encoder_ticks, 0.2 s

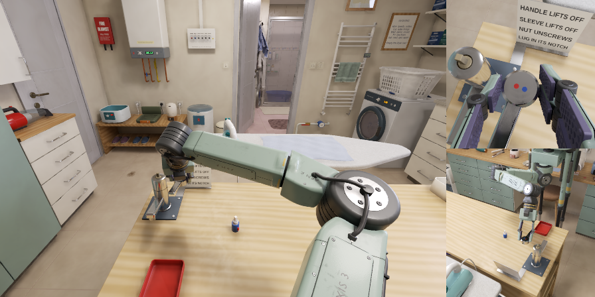R joints 42 106 -79 108 -102 73 58, 811 155 158, 59 16 -79, 25 -97 0, 44. Torso joints 608. Camera 248 2 548, 89 2 -45, 2 -100 0
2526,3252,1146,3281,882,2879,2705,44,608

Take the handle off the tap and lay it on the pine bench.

2575,3220,1104,3337,827,2862,2755,35,608
